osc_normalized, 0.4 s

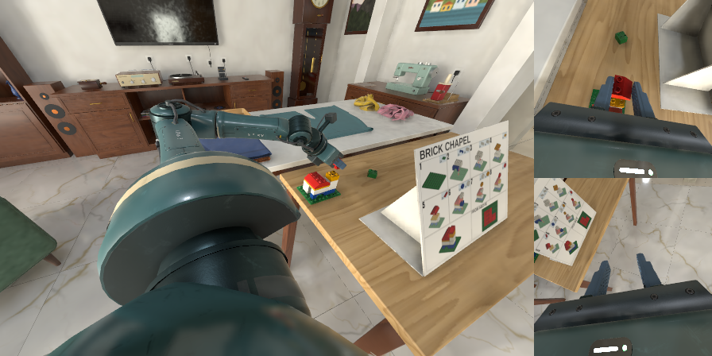R 493 -283 1117, 66 38 -65, 50 -87 -1, 45. L 455 459 889, 77 1 -63, 1 -100 0, 31. Base. Head 69 37. Camera 61 81 1201, 29 74 -61, 93 -36 0

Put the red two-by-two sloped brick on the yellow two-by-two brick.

[0.000, 0.000, 0.000, 0.000, 0.000, 0.000, 0.17, 0.003, 0.008, -0.023, 0.000, 0.000, 0.000, 0.67, 0.000, 0.000, 0.000, 0.000, 0.000]
